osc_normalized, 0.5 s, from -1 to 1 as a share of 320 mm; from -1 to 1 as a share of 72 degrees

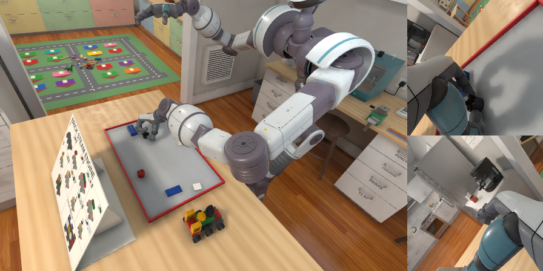R 628 -411 457, 53 81 -25, 82 -57 -9, 119, tips 21 -14 152, 30 130 154, 6 130 155. L 732 -87 12, 32 15 -94, -55 83 -6, 15, tips 24 -32 134, 26 -81 136, 9 -54 93. Base. Camera 766 741 783, -29 -68 -67, -95 30 10

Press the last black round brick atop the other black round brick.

[0.000, 0.000, 0.000, 0.000, 0.000, 0.000, -1.00, 0.000, 0.000, 0.000, 0.000, 0.000, 0.000, 0.000, 0.000, 0.000, -0.035, 0.100, 0.213, 0.005, -0.003, -0.038, 1.00, 0.007, -0.047, -0.021, 0.012, 0.044, -0.024, 0.000, 0.001, -0.018, 0.000, 0.000, 0.000]
